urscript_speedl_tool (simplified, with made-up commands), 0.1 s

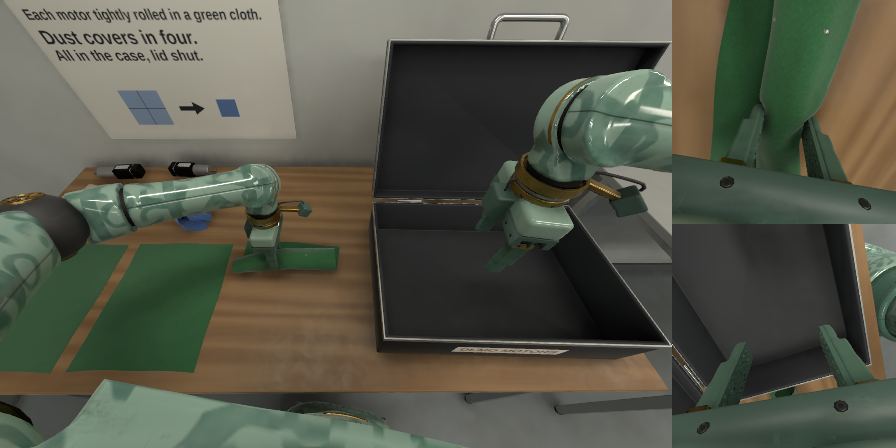R 244 335 226, 0 100 1, -15 1 -99, 66. L -149 533 325, 0 99 -13, 1 -13 -99, 36. Base. Head 8 52. Camera 569, 0 78 62, 100 0 0

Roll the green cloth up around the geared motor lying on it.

right: speedl(in_tool([0.000, 0.000, 0.000, 0.00, 0.00, 0.00]), a=5)
right: rq_move(103)
left: speedl(in_tool([0.003, -0.024, -0.002, -0.67, 0.02, -0.04]), a=5)
left: rq_move(184)
set_base([0.000, 0.000, 0.00])
set_head([0.00, 0.00])
